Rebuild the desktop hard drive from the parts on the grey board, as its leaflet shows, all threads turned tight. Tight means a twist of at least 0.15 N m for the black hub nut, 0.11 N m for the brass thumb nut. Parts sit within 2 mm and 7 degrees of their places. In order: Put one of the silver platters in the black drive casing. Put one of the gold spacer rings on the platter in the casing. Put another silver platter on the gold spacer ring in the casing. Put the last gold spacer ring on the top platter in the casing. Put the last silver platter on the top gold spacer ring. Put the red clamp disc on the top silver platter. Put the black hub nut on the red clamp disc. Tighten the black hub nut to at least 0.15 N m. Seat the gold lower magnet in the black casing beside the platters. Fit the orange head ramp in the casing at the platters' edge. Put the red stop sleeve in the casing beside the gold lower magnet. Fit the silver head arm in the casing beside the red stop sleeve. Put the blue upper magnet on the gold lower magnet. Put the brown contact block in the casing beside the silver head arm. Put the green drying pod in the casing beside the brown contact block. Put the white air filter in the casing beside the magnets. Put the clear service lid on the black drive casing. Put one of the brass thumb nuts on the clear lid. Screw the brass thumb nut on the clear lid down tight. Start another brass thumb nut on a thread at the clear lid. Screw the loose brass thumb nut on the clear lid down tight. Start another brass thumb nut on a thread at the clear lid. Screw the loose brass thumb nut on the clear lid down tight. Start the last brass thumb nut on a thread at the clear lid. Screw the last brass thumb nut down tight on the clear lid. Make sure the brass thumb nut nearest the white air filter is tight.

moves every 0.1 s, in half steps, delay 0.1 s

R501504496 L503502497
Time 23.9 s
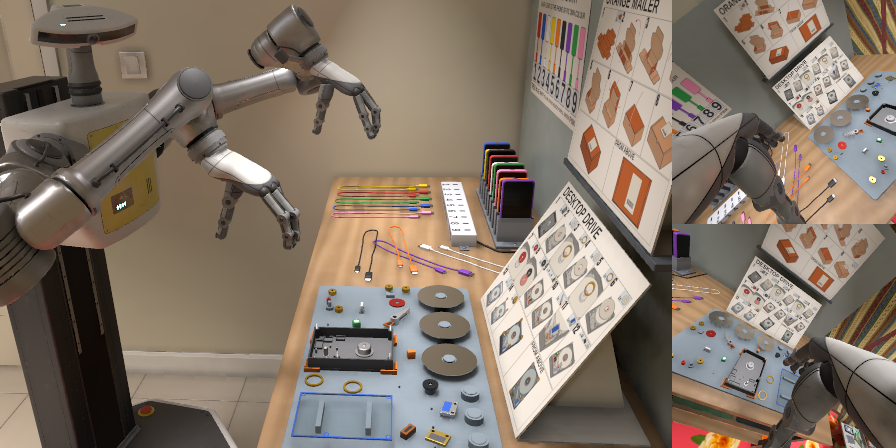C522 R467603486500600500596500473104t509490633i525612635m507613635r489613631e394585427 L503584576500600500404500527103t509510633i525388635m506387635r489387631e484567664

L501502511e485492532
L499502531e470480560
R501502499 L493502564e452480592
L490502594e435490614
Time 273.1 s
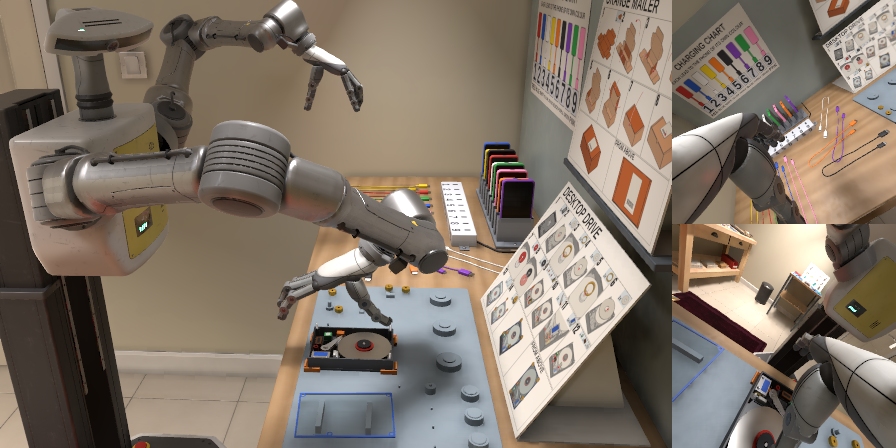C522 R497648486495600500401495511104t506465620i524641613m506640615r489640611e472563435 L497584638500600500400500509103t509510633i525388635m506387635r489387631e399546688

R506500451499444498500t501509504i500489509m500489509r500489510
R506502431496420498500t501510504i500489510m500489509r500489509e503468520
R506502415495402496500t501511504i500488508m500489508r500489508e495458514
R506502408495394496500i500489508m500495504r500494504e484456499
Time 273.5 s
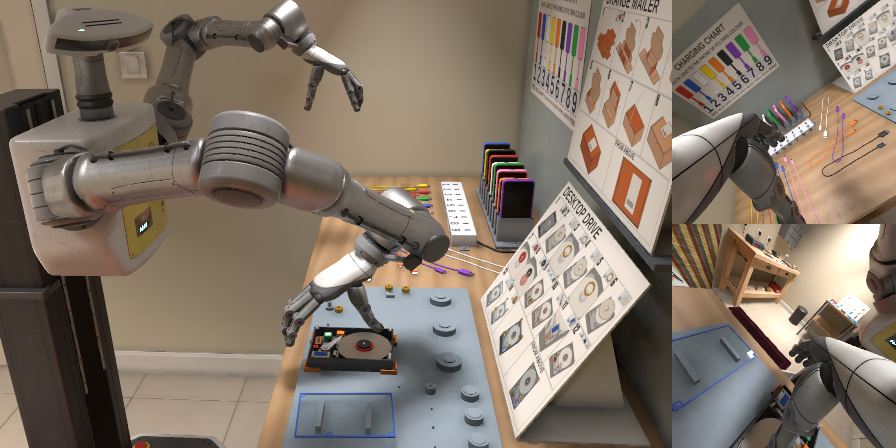C522 R498648475497600498405497468104t507477626i524629624m506627627r489627624e472560436 L497584638500600500400500509103t509510633i525388635m506387635r489387631e399546688

R507504402494392495500t500503501i500494504m500495503r500494503e474456485
R507508402495392494500t500501500i500496503m500496502r500497502e461454472
R505518406496396495500t499493497m500498501e454462462
R505526416496406495500t499502501i500492503m500496501e452472456
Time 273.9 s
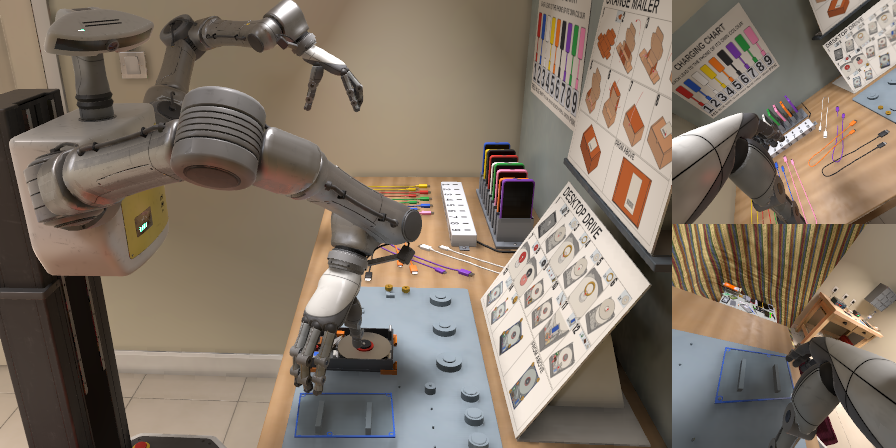C522 R499649456504600496453499412104t508482629i524621630m506620631r489620628e466552431 L496584638500600500400500509103t509510633i525388635m506387635r489387631e399546688

R506526438498430497500t500497498i500498501m500499501
R504520462499456496500t500500499
R503514480499480498500t500499498
Rt500502501
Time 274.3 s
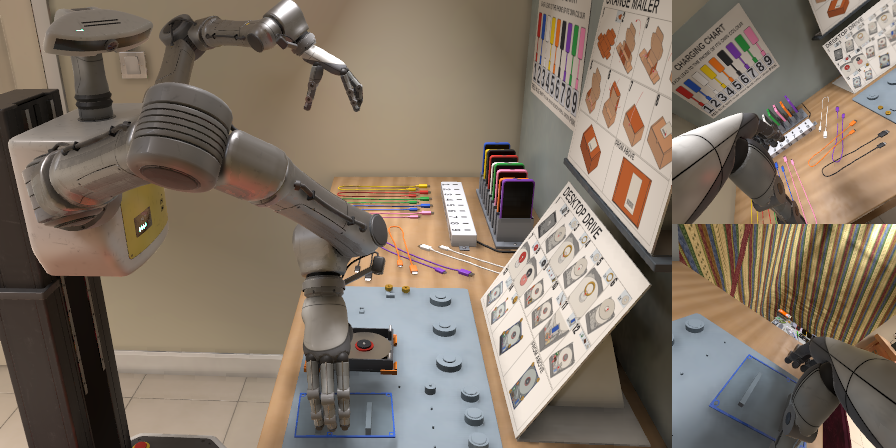C522 R500653446508600498496499400104t508480627i525618632m506619632r489619628e457549422 L496584638500600500400500509103t509510633i525388635m506387635r489387631e399546688

Rt500504503
R502502499500500500500t500510504i500494502m500497501
Rt500502501i500501500m500500499
Rm500501500
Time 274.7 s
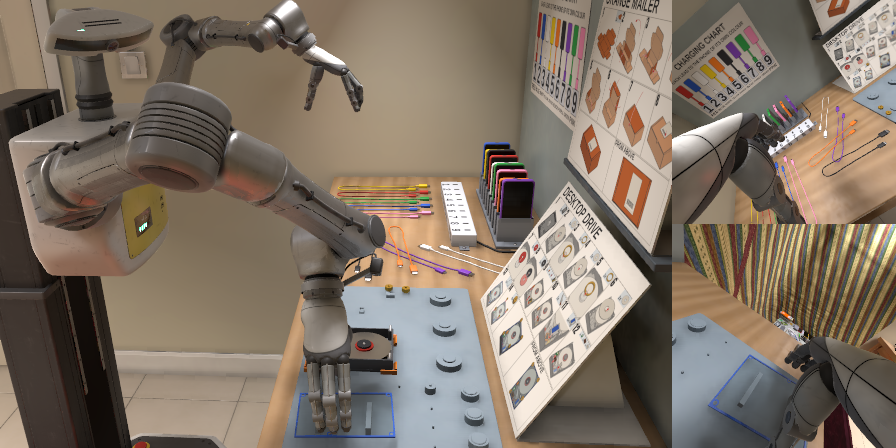C522 R500653445508600498497498400104t508486631i525615633m506617633r489619628e457549421 L497584639500600500400500509103t509510633i525388635m506387635r489387631e399546688

hold
Ri500501499m500501500
hold
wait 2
R505508496
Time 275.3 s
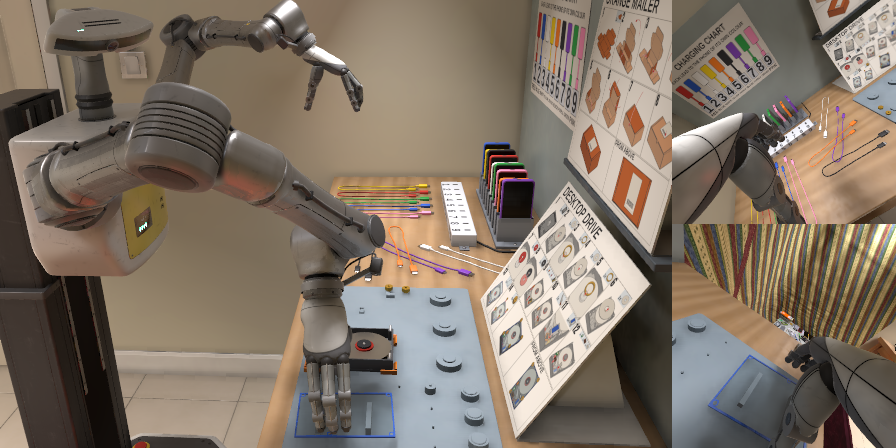C522 R500653445508600498497498400104t508484630i525618631m506619632r489619628e457549421 L497584638500600500400500509103t509510633i525388635m506387635r489387631e399546688

R509514496
R514520495
R516524495
R515526496
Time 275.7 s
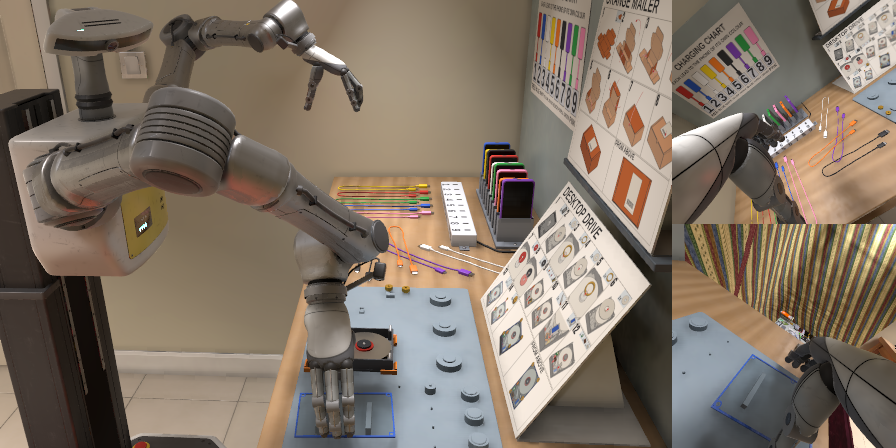C522 R501655445508600498496498400104t508484630i525619631m506619632r489619628e458550422 L497584638500600500400500509103t509510633i525388635m506387635r489387631e399546688

R510526497
R505520496
R503514498
R502510499
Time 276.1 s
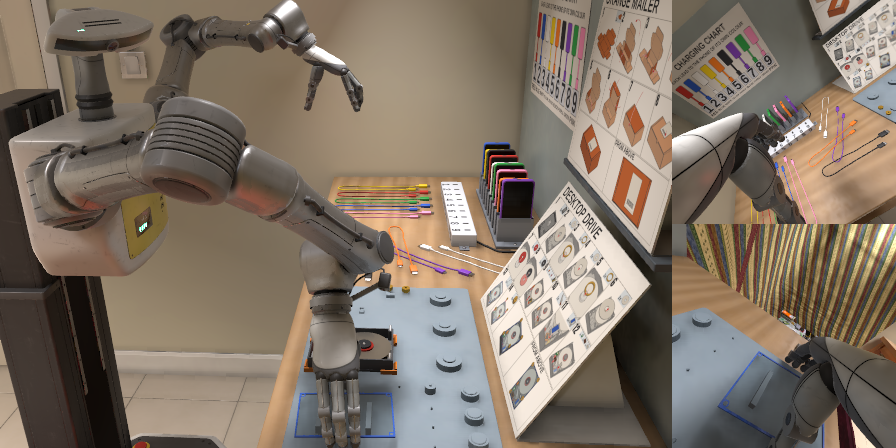C522 R503659444508600498497498400104t508484630i525619631m506619632r489619628e460553423 L497584638500600500400500509103t509510633i525388635m506387635r489387631e399546688

hold
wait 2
Rt500504502i500497502m500496502r500496502
Rt501507504i500494504m500493503r500492503
Rt501510504i500491504m500490503r500490503
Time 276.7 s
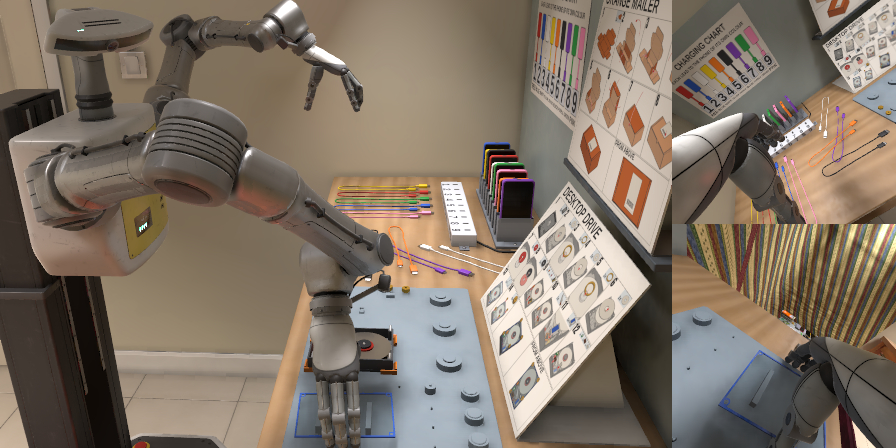C522 R503660445508600498497498400104t508484630i525618632m506618632r489619629e461554423 L497584638500600500400500509103t509510633i525388635m506387635r489387631e399546688

Rt502511502i500489502m500489501r500489501
Rt502512501i500489501m500494501r500494500
Rt500501500i500497500m500499500r500499500
Rt499502501i500499501m500500501r500498501
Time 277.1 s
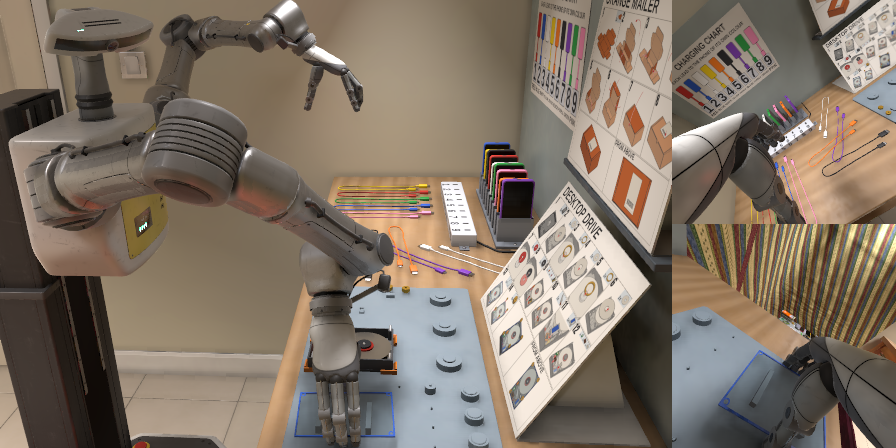C522 R503660445508600498497498400099t509493633i525608635m506608635r489608631e461554423 L497584638500600500400500509103t509510633i525388635m506387635r489387631e399546688

Rt499508502i500496502m500497500
Rt500514503i500493502m500495500
Rt500513503m500496500r500499500
R502500499t500516503i500491501m500493500
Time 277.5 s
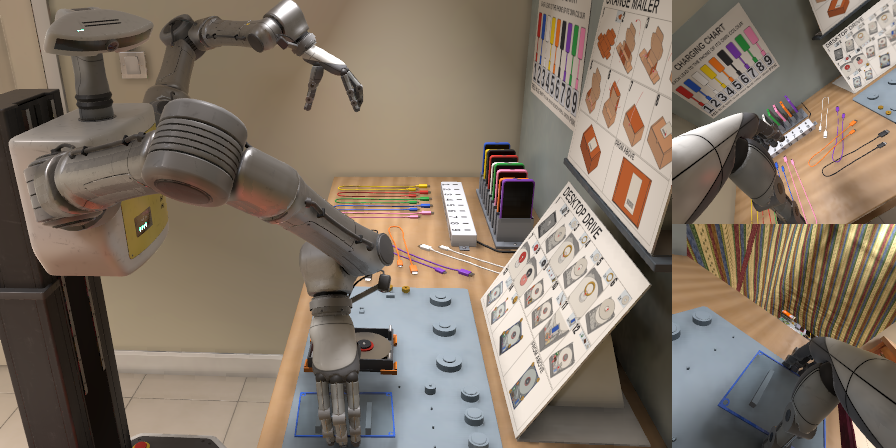C522 R503660445508600498497498400098t509493633i525607636m506607635r489607631e461554423 L497584638500600500400500509103t509510633i525388635m506387635r489387631e399546688

R502498499t500515503
R502492496t500515503r500498500
R502482496t500516503i499492501m500494500
R502476499t500516503
